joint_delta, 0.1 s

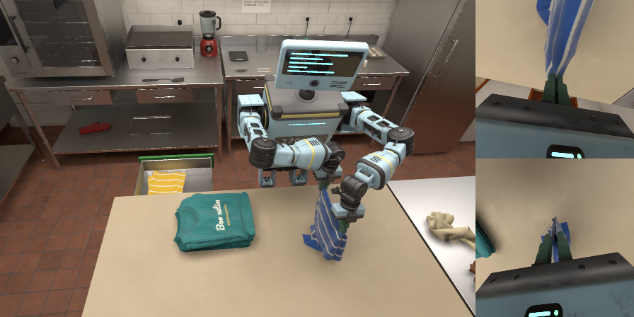R joints 115 5 -97 108 98 -80 99, 329 53 1039, 1 1 -100, -3 100 1, 13. L joints 118 14 -108 80 -84 73 -115, 559 54 1043, 20 0 -98, -2 100 0, 3. Torso joints 490. Base. Camera 1169 -465 2004, -74 11 -67, 12 99 3

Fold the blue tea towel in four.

R508495509499509493503493 L518506491517504495504497 T499 B500500500
